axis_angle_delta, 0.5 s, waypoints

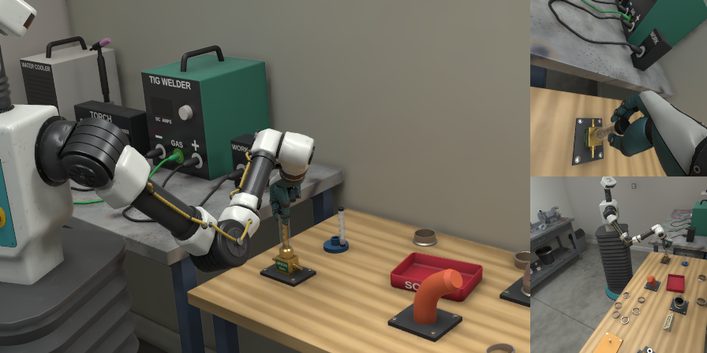R 548 -319 155, 0 -1 -100, 80 60 -1, 18, tips 16 29 124, 24 61 125, 6 63 125, -10 41 57, -22 41 51. Base. Camera -1141 -976 916, 87 36 -34, 35 -93 -8

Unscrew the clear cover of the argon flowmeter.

position: 0.0 -0.1 0.0; rotation: 0.00 0.01 1.00 54.0; gripper: 0.3; thumb: 0.0 1.4 -0.4; index: -0.1 -0.7 -0.2; middle: 0.0 -0.7 -0.2; ring: 0.0 0.2 -0.1; little: 0.0 0.1 0.0
base: 0.0 0.0 0.0
